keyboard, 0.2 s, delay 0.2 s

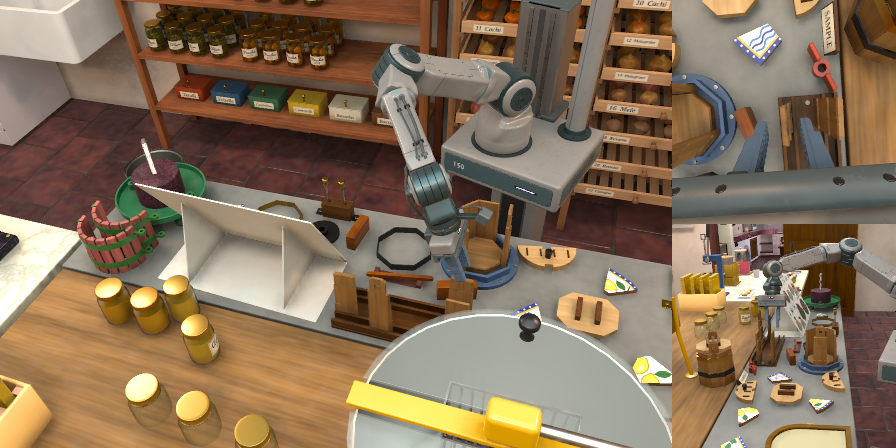R 187 954 875, 31 94 -11, -35 1 -94, 32. Base. Camera 1127, -5 68 73, 100 8 0

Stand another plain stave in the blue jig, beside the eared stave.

> d1 f16
